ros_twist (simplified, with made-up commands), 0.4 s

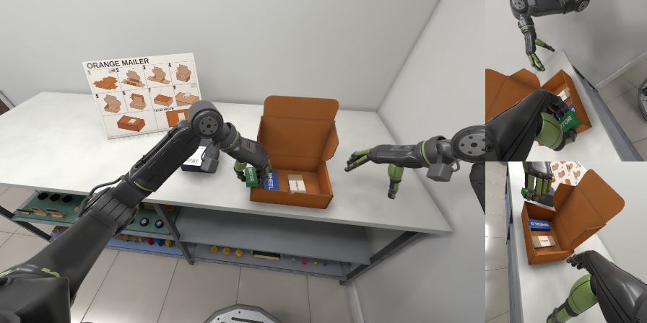R 479 -295 915, -1 1 -100, 71 71 0, 96, tips 15 -14 122, 21 107 124, 4 108 124, -13 108 121, -28 105 101. L 454 25 909, 10 1 -100, -10 100 0, 27, tips 16 -24 124, 21 -67 125, 4 -66 125, -13 -64 122, -28 -63 109. Base. Head 7 46. Camera 103 8 1337, 69 8 -72, 12 -99 0

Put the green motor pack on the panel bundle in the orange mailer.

right_twist: {linear: {x: 0.000, y: -0.001, z: 0.000}, angular: {x: 0.00, y: 0.00, z: 0.00}}
right_gripper: {position: 0.096}
right_thumb: {thumb_x: 0.000, thumb_y: 0.000, thumb_z: 0.000}
right_index: {index_x: 0.000, index_y: 0.000, index_z: 0.000}
right_middle: {middle_x: 0.000, middle_y: 0.000, middle_z: 0.000}
right_ring: {ring_x: 0.000, ring_y: 0.000, ring_z: 0.000}
right_little: {little_x: 0.000, little_y: 0.000, little_z: 0.000}
left_twist: {linear: {x: 0.039, y: -0.233, z: -0.005}, angular: {x: 0.00, y: 0.00, z: 0.00}}
left_gripper: {position: 0.012}
left_thumb: {thumb_x: 0.000, thumb_y: 0.000, thumb_z: 0.000}
left_index: {index_x: 0.000, index_y: 0.000, index_z: 0.000}
left_middle: {middle_x: 0.000, middle_y: 0.003, middle_z: -0.003}
left_ring: {ring_x: 0.000, ring_y: 0.000, ring_z: 0.000}
left_little: {little_x: 0.000, little_y: 0.000, little_z: 0.000}
cmd_vel: {linear: {x: 0.000, y: 0.000}, angular: {z: 0.000}}
head: {pan: 0.00, tilt: 0.00}
